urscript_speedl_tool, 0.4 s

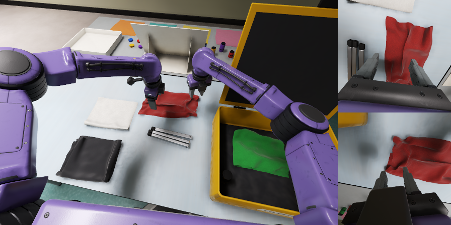R 131 534 494, 3 99 14, -97 7 -25, 40. L -62 537 457, 2 99 11, 21 -12 97, 74. Base. Head 6 54. Camera 643, 0 81 58, 100 0 0

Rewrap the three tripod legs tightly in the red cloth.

speedl(in_tool([0.042, 0.026, -0.013, -0.04, 0.17, 0.54]), a=5) # right
rq_move(145) # right
speedl(in_tool([-0.110, -0.142, 0.016, 0.13, -0.01, 0.11]), a=5) # left
rq_move(29) # left
set_base([0.000, 0.000, 0.000])
set_head([0.00, 0.00])
